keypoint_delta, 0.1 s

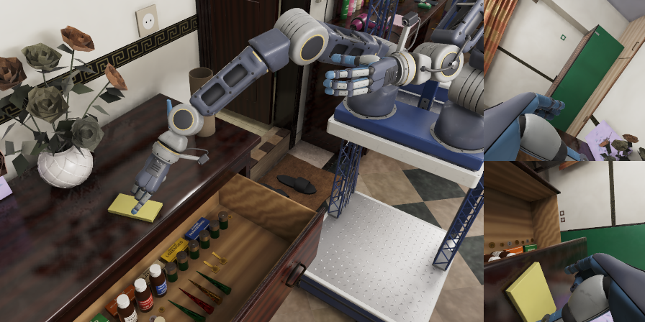R -232 697 690, -46 88 14, -30 -1 -95, 54, tips 12 -6 104, 12 85 105, 5 36 62, -8 34 55. L 172 353 688, -96 5 28, 28 8 96, 81, tips 13 10 103, 18 -89 104, 3 -89 105, -11 -90 102. Camera 1697, 0 64 76, 100 0 0

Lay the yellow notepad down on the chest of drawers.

R512464495500500501500501501t500499500i500500500m500500499r500500500 L500500500500500500500500500
